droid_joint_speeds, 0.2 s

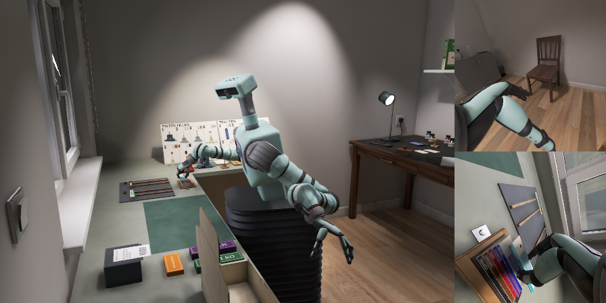R joints -3 55 9 135 54 -92 36, 411 -407 45, 9 -43 -90, 98 22 0, 14, tips 13 21 104, 12 58 105, 5 38 53. L joints -40 7 77 138 55 -118 147, -48 628 116, 23 52 -82, 91 -42 -2, 81, tips 13 10 103, 18 -89 104, 3 -90 105. Torso joints 170. Base. Camera 316 1463 649, -9 -97 -24, -100 9 -2

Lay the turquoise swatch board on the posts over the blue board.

[-0.01, -0.01, -0.01, 0.03, -0.02, -0.02, 0.02, 1.00, -0.006, 0.002, 0.000, 0.000, 0.000, 0.000, 0.000, 0.000, -0.005, 0.00, 0.00, 0.00, 0.00, 0.00, 0.00, 0.00, 0.00, 0.000, 0.000, 0.000, 0.000, 0.000, 0.000, 0.000, 0.000, 0.000, 0.000, 0.000, 0.000, 0.00]
